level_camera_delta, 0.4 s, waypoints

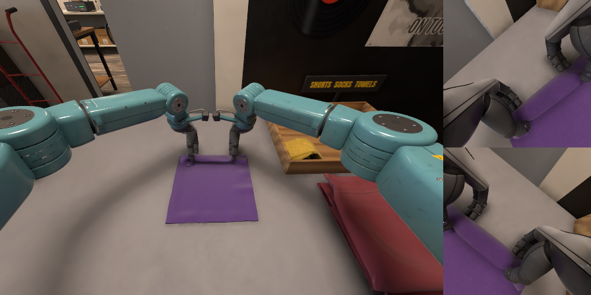R 41 434 431, -9 91 -41, 0 42 91, 33, tips 15 23 124, 21 71 126, 4 70 125. L -99 435 430, 9 90 -43, 0 -43 -90, 34, tips 15 -22 124, 21 -72 125, 4 -71 125. Base. Head 0 43. Camera 1281, 0 68 73, 100 0 0

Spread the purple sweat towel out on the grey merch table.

R500502498499500500476t500512500i500487500m500488500 L500501498500500500466t500487500i500514500m500513500
